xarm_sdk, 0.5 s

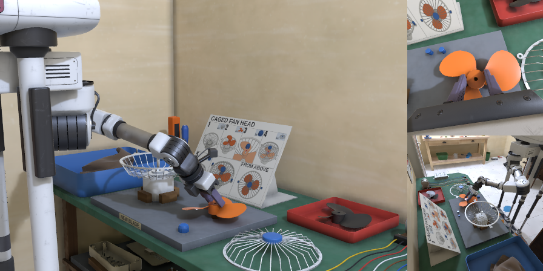R 701 10 78, 65 1 -76, 3 -100 1, 41. Base. Camera -232 -1105 530, 61 77 -17, 78 -62 0
arm.set_servo_cartesian([701.4, 10.0, 77.8, 179.0, -40.6, 2.4])
arm.set_gripper_position(316)
base.move(0.0, 0.0, 0.0)

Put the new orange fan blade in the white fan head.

arm.set_servo_cartesian([697.1, 13.5, 153.6, 179.0, -40.7, 2.4])
arm.set_gripper_position(239)
